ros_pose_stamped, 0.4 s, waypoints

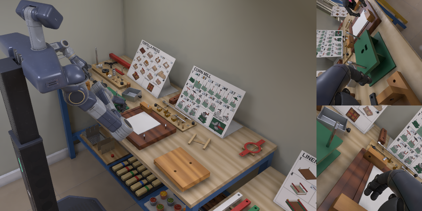R 414 22 107, 2 1 -100, 100 2 2, 44, tips 15 17 124, 24 76 125, 6 77 126, -10 40 66, -21 39 59. L 434 490 145, 31 4 -95, -17 99 -1, 86, tips 15 4 124, 23 -94 128, 6 -99 125, -10 -40 66, -22 -39 60. Base. Camera -374 -1354 1172, 52 66 -54, 79 -62 1
right_pose: {position: {x: 0.4140, y: 0.0216, z: 0.1066}, orientation: {x: 0.702, y: 0.712, z: 0.009, w: 0.003}}
right_gripper: {position: 0.0443}
right_thumb: {thumb_x: 0.0147, thumb_y: 0.0173, thumb_z: 0.1244}
right_index: {index_x: 0.0236, index_y: 0.0765, index_z: 0.1251}
right_middle: {middle_x: 0.0058, middle_y: 0.0768, middle_z: 0.1258}
right_ring: {ring_x: -0.0101, ring_y: 0.0405, ring_z: 0.0657}
right_little: {little_x: -0.0210, little_y: 0.0388, little_z: 0.0592}
left_pose: {position: {x: 0.4339, y: 0.4897, z: 0.1453}, orientation: {x: -0.084, y: 0.984, z: 0.009, w: 0.157}}
left_gripper: {position: 0.0857}
left_thumb: {thumb_x: 0.0154, thumb_y: 0.0044, thumb_z: 0.1239}
left_index: {index_x: 0.0231, index_y: -0.0939, index_z: 0.1276}
left_middle: {middle_x: 0.0065, middle_y: -0.0986, middle_z: 0.1250}
left_ring: {ring_x: -0.0102, ring_y: -0.0401, ring_z: 0.0659}
left_little: {little_x: -0.0217, little_y: -0.0390, little_z: 0.0599}
base: {forward: 0.0000, left: 0.0000, turn_left: 0.000}

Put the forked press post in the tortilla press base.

right_pose: {position: {x: 0.4138, y: 0.0215, z: 0.1064}, orientation: {x: 0.699, y: 0.715, z: 0.010, w: 0.003}}
right_thumb: {thumb_x: 0.0146, thumb_y: 0.0174, thumb_z: 0.1244}
right_index: {index_x: 0.0246, index_y: 0.0765, index_z: 0.1260}
right_middle: {middle_x: 0.0058, middle_y: 0.0763, middle_z: 0.1258}
right_ring: {ring_x: -0.0102, ring_y: 0.0406, ring_z: 0.0647}
right_little: {little_x: -0.0214, little_y: 0.0398, little_z: 0.0580}
left_pose: {position: {x: 0.4357, y: 0.4957, z: 0.1343}, orientation: {x: -0.057, y: 0.983, z: 0.008, w: 0.172}}
left_gripper: {position: 0.0871}
left_thumb: {thumb_x: 0.0153, thumb_y: 0.0055, thumb_z: 0.1242}
left_index: {index_x: 0.0234, index_y: -0.0990, index_z: 0.1249}
left_middle: {middle_x: 0.0062, middle_y: -0.0984, middle_z: 0.1250}
left_ring: {ring_x: -0.0102, ring_y: -0.0402, ring_z: 0.0658}
left_little: {little_x: -0.0210, little_y: -0.0390, little_z: 0.0606}
base: {forward: -0.0003, left: 0.0006, turn_left: 0.000}
